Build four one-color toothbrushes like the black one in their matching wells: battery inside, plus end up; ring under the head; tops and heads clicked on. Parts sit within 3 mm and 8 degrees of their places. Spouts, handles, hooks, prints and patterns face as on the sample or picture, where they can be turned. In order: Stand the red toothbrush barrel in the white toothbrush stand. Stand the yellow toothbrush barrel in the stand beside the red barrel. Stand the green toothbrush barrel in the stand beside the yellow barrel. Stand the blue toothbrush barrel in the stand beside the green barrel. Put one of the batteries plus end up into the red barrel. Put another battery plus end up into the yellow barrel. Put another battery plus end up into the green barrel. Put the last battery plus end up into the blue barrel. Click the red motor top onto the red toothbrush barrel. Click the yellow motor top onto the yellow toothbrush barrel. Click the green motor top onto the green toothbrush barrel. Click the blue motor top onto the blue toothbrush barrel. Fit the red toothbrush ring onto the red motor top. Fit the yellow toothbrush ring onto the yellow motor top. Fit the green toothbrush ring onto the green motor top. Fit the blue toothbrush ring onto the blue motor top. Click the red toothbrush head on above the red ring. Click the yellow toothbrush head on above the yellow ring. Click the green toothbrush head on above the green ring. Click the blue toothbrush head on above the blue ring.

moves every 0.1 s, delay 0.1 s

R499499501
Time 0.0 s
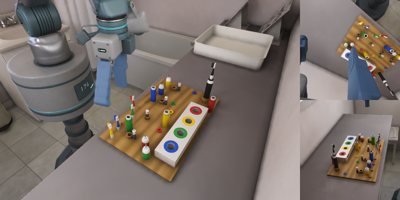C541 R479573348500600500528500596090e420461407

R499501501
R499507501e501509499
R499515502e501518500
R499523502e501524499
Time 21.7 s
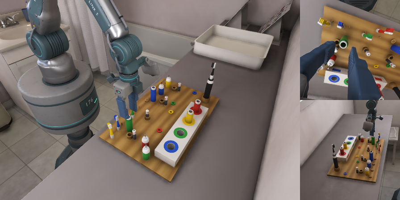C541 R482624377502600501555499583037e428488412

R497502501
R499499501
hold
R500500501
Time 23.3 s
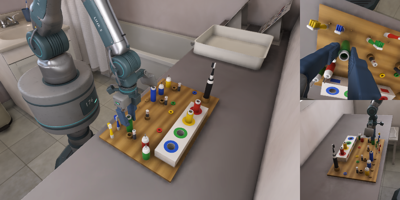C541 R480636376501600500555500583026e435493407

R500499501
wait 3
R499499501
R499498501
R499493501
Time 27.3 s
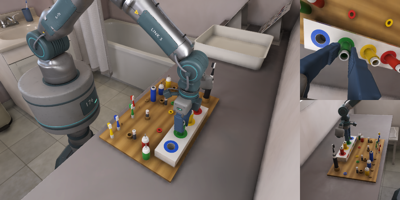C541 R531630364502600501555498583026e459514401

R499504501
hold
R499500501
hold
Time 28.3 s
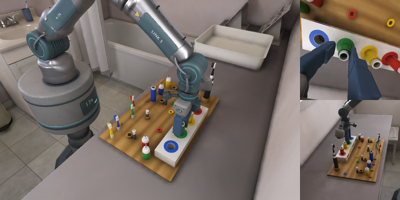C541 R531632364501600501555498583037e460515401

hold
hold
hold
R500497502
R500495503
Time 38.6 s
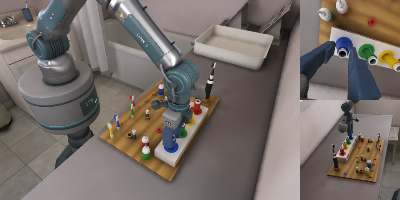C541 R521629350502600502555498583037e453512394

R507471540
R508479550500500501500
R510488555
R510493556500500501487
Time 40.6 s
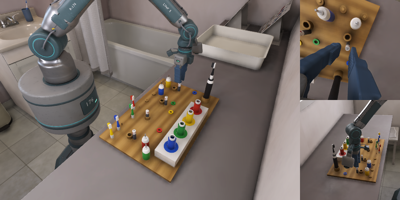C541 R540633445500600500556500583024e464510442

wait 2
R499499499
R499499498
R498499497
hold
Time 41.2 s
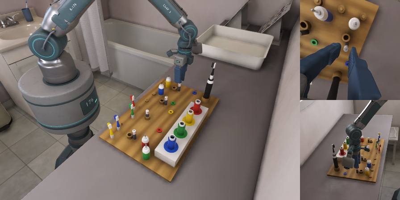C541 R540633445500600500555500583024e464510442

hold
R499499499
hold
R500501499
R500508500
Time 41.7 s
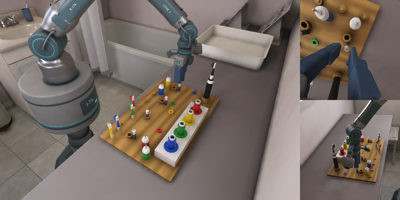C541 R540634445500600500555500583024e464510441

R501514501
R501514501
R499509500
R497506498
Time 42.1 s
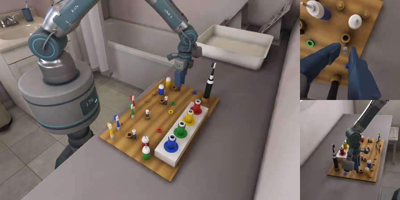C541 R541639445500600500555500583024e467513442

R497504497500500500476
hold
R499501499
hold
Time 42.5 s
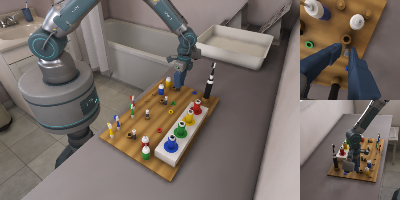C541 R540641445500600500555500583014e468514442

hold
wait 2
R499494498500501500500
R499487497500503499500
R500475492501506499500
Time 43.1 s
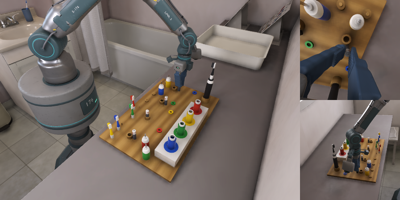C541 R540641444500600500556500583013e468514442

R502467485501508499500
R505463474501510500500
R507463466501511500500
R509467459501512499500
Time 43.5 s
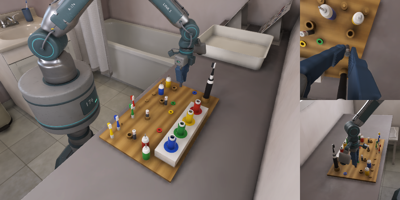C541 R541629439501600501564498577013e463509438

R510472456501512499500
R510477454501512499500
R511479453500512499500
R511483451500512499500
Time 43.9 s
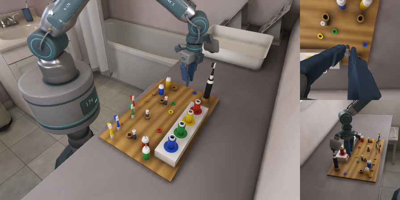C541 R546618421502600503576496565013e461507430

R511487451500512499500
R510493454500511499500
R509497460500510499500
R506502473500507499500
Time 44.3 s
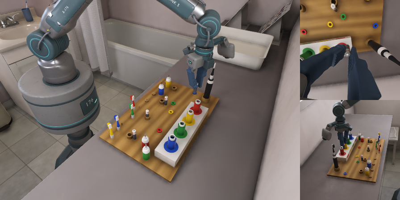C541 R551612402504600503586495551013e463510420

R503505485500504499500
R500504495
hold
hold
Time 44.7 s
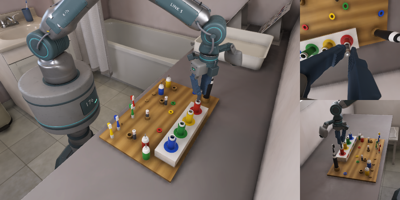C541 R553614394505600503589494545013e464513416

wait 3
R499499501
R499498502
hold
hold
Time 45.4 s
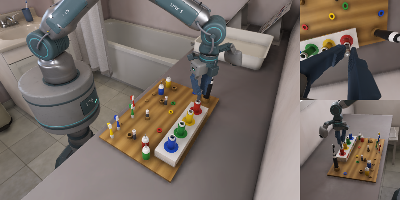C541 R553614394505600503589494545013e464513417

R499499500
hold
R499501499
R498503498
R498505498
R499505499
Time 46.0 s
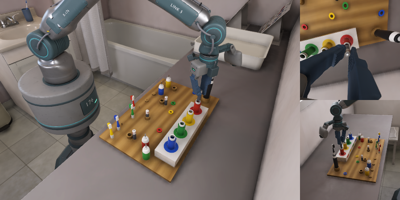C541 R553615394505600503589494545013e465514416

R499504501
R499504501
R499505501
R499505500
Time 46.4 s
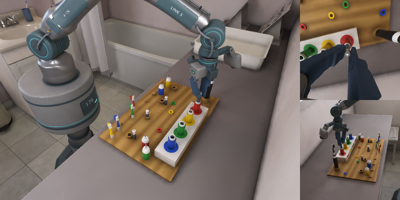C541 R553617394505600503589494545013e465514416

R499505500
R498505500
R498505500
R499504500
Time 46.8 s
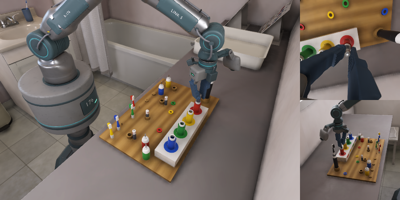C541 R553620394505600503589494545013e466515416

R499504500
R499504500
R499505501
R499504501
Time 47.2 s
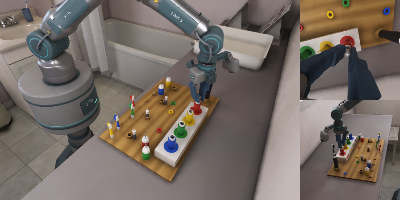C541 R552623394505600503589494545013e467516416

R499502501
hold
R499499500
hold
R499499500500500500511
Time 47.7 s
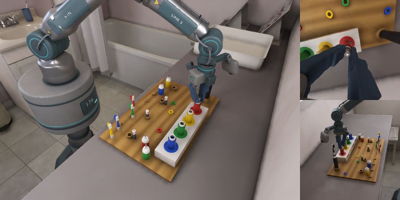C541 R553624394505600503589494545013e467517416

R499498500
R499497500
hold
hold
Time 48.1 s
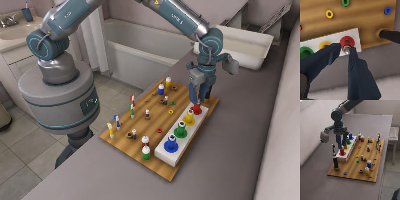C541 R553624394505600503589494545024e467517416

hold
R500499501
hold
hold
hold
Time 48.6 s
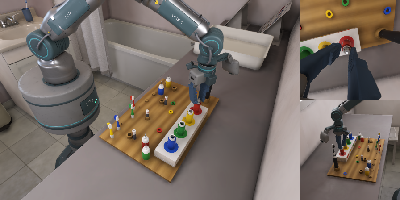C541 R553624394505600503589494545024e467517416

R500497501
R501495501
R500491501
R497487502500499500500
R488482508499495500500
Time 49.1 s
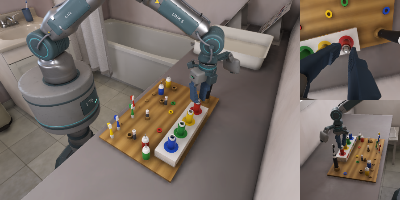C541 R553622394505600503589494545024e467517416

R478481515499491501500
R467485523499487501500
R461493527499485501500
R458502529499485502500
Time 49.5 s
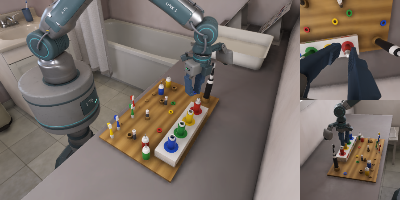C541 R546616399504600502584495554024e461508419

R458509528499485502500
R460518527499485502500
R463523525499485501500
R472529519500487501500
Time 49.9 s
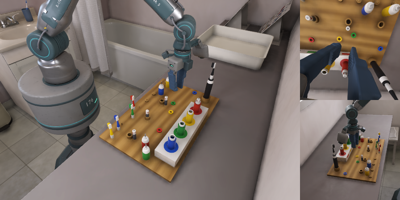C541 R529620411502600501570498571024e452499425

R480530513500489501500
R490525506500492501500
R495516503499494501500
R498507500
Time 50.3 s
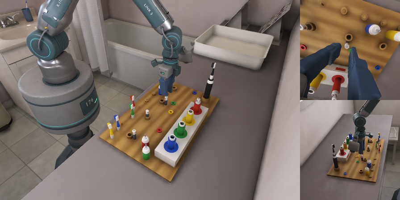C541 R521632417501600500557499582024e453500428

R498501500
hold
hold
hold
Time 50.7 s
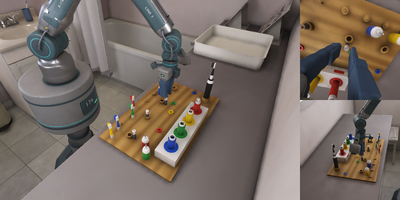C541 R521634417500600500555500583024e454501428

hold
hold
R500499499
hold
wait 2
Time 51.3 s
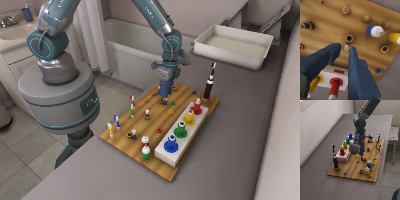C541 R521634417500600500555500583024e454501428

R499506501
R499513502
R498515502
R498511501
R498507499
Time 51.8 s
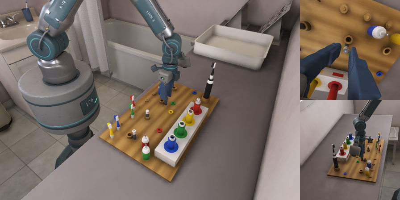C541 R521638417500600500555500583024e457503427

R498505497501500500476
R498502497
R499501499
hold
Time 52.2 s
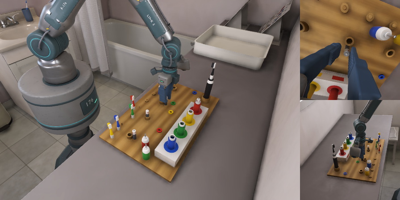C541 R520641416500600500555500583024e458504427

hold
R499499500
hold
hold
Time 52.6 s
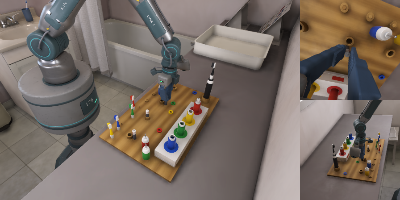C541 R520641416500600500555500583012e458505427

hold
R499493500
R500487498
R504477491500500499500
R508470482501500499500
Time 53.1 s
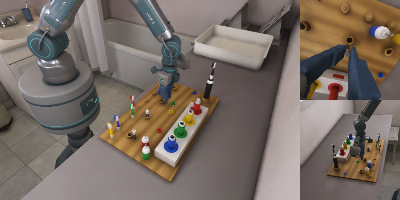C541 R521638416500600500555500583012e457504427

R514466473
R518466466501500500500
R520469463502500500500
R521472461502500499500
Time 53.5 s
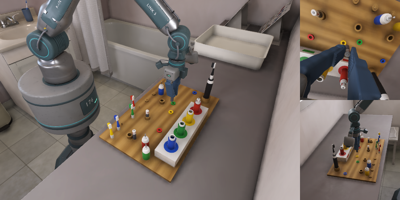C541 R527625405501600502555498583012e454501423

R522474459
R522476459501500499500
R521481461501500499500
R518487466
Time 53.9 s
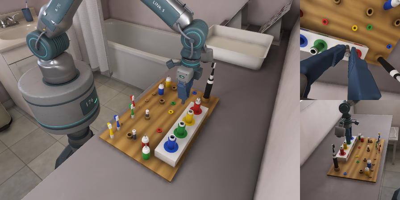C541 R536615388502600505555495583012e455505415

R513496476500500499500
R507502487
R502503495
hold
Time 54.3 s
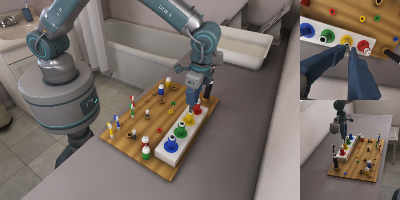C541 R541614379502600506555494583012e459510409

R499499501
hold
hold
hold
hold
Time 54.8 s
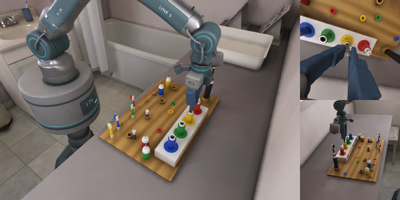C541 R541614379503600505555494583012e459510409

R499499502
hold
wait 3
R499500500
R499503499
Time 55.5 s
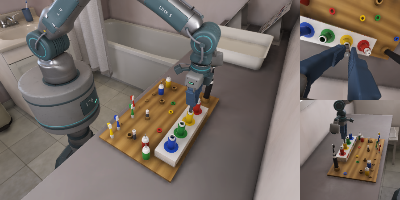C541 R541614379503600505555494583012e459510409

R499505500
R499505500
R499504501
R499504501
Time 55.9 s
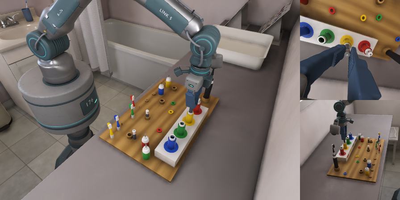C541 R541617379503600505555494583012e460511409

R499504501
R499504500
R499505500
R499505501
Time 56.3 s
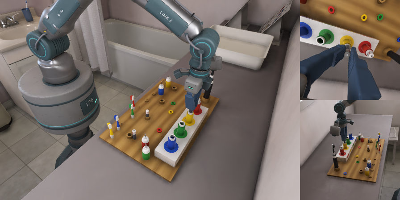C541 R541619379503600505555494583012e460512409

R499505501
R499504501
R499505500
R499505500
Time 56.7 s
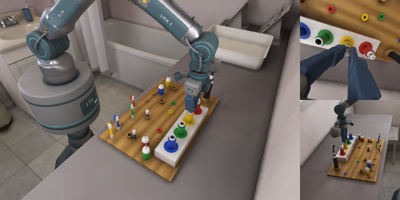C541 R541621379503600505555494583012e461513408

R499505501
R499504501
hold
hold
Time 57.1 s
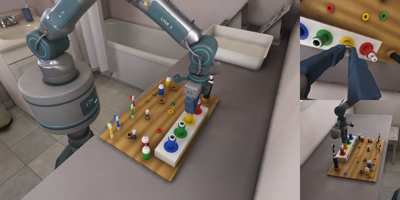C541 R541624379503600505555494583012e462514408

hold
R499498501500500500511
hold
R500498501
hold
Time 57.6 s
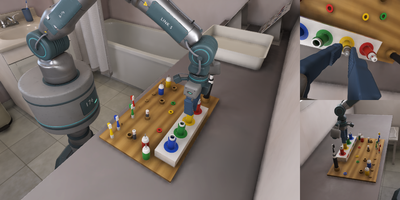C541 R541624379503600505555494583024e462514408

R499498501
hold
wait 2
R500497502
R501495503
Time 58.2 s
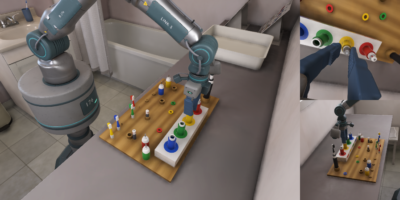C541 R541624379503600505555494583024e462514408

R500491503
R497488502
R485486505
R472488509499500500500
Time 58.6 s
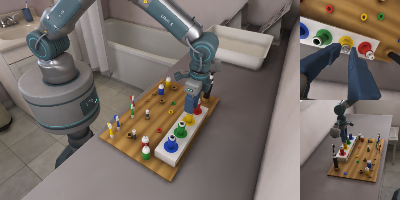C541 R541621380503600505555494583024e461512409

R459494513
R453502515498500501500
R451509515
R452513515499500502500
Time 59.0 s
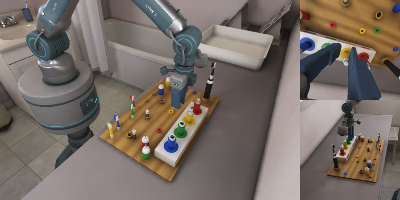C541 R527619384503600504555496583024e451502412

R452516515499500502500
R454518515498500501500
R459519514
R466519511499500501500
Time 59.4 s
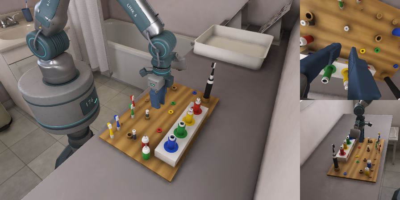C541 R508626390501600501555498583024e443495416

R478517507
R488512504
R495506502
hold
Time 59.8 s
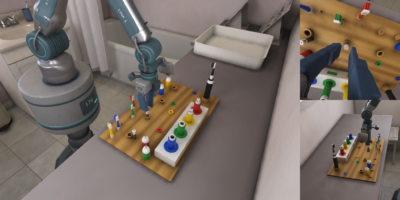C541 R498633393501600501555499583024e442494416

hold
hold
R500506500
R500513501499500500500
R500515501
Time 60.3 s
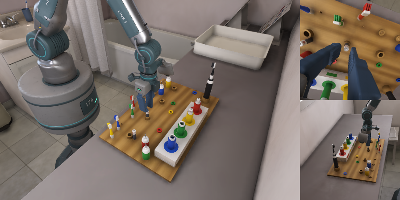C541 R498634393501600501555499583024e443495416

R500511501
R498507499
R497505497500500500477
R497503497
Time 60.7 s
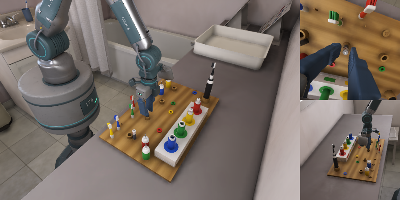C541 R498640393500600500555500583024e447498415

R498502499
R499500501
hold
hold
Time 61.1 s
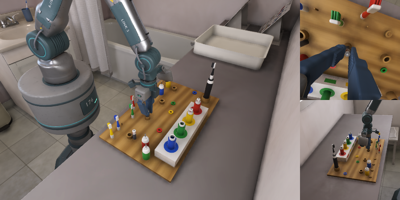C541 R498641393500600500555500583012e447498414

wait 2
R499494500
R499486500
R503473496
R509464491501500500500
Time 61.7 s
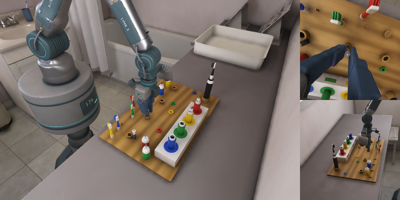C541 R498639393500600500555500583012e446497414

R519461482
R528465475501500500500
R534470469501500499500
R536473468501500499500
